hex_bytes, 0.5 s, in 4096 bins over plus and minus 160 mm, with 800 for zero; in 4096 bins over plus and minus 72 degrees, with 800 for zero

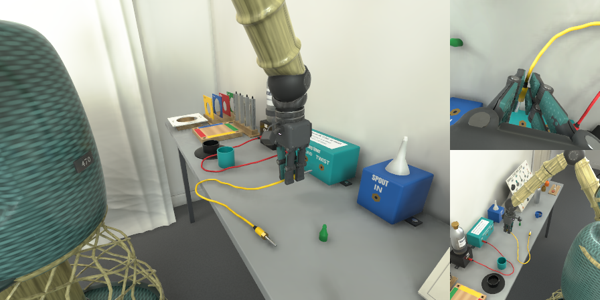R 148 296 507, 7 100 3, -32 0 95, 12. Camera 365, -3 39 92, 100 7 0

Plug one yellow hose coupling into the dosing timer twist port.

6BA8E18A98098847B3FFF
